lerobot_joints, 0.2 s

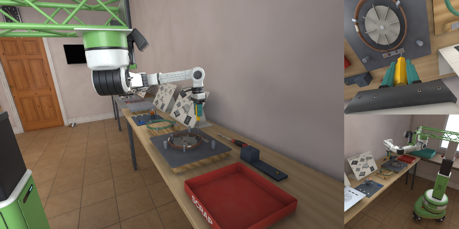R joints -68 82 85 96 -82 -94 -21, 788 151 190, 2 0 -100, 12 99 0, 27. Torso joints 455. Base. Camera 281 -658 479, 37 88 -29, 91 -40 -5
{"j1.pos": -67.6, "j2.pos": 82.2, "j3.pos": 85.3, "j4.pos": 95.7, "j5.pos": -82.1, "j6.pos": -94.3, "j7.pos": -20.7, "grip.pos": 28, "t1.pos": 455.3, "forward.pos": 0.0, "left.pos": 0.0, "turn_left.pos": 0.0}

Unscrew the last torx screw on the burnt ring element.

{"j1.pos": -67.7, "j2.pos": 82.3, "j3.pos": 85.5, "j4.pos": 95.3, "j5.pos": -82.7, "j6.pos": -93.9, "j7.pos": 9.1, "grip.pos": 0, "t1.pos": 455.3, "forward.pos": 0.0, "left.pos": 0.0, "turn_left.pos": 0.0}
